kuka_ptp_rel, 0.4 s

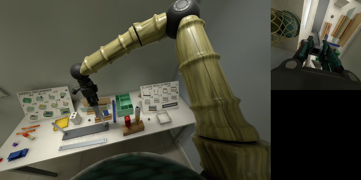R joints 124 4 64 106 120 62 -9, 571 208 362, 1 0 -100, 100 9 1, 30. Torso joints 720. Base. Camera 133 -12 826, 74 -10 -66, -14 -99 0

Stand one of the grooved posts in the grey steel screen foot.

PTP_REL {A1 -4.41, A2 -3.04, A3 -5.34, A4 0.54, A5 -5.46, A6 -6.55, A7 3.05}
GRIP(0.4)
